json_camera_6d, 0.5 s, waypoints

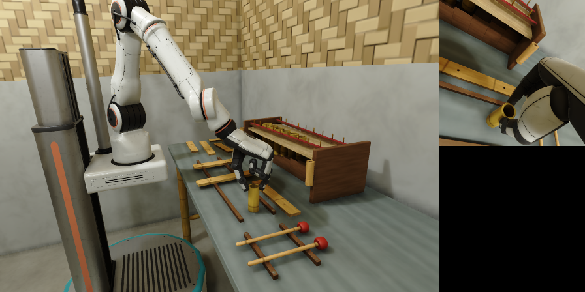R 107 121 775, 5 96 28, 100 -7 4, 14, tips 21 42 176, 22 91 178, 9 63 90, -14 60 80, -31 59 72. Base. Camera 434, -4 -96 -29
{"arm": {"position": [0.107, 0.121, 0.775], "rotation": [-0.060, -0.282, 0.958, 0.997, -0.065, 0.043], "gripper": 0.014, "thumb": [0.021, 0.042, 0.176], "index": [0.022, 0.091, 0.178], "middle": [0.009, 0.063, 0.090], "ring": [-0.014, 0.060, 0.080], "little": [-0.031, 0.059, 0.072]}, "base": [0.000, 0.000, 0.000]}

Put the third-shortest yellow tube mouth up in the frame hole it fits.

{"arm": {"position": [0.128, 0.045, 0.773], "rotation": [-0.019, -0.281, 0.959, 0.999, -0.053, 0.005], "gripper": 0.000, "thumb": [0.023, 0.065, 0.169], "index": [0.025, 0.069, 0.171], "middle": [0.009, 0.063, 0.090], "ring": [-0.014, 0.060, 0.080], "little": [-0.031, 0.059, 0.072]}, "base": [0.000, 0.000, 0.000]}
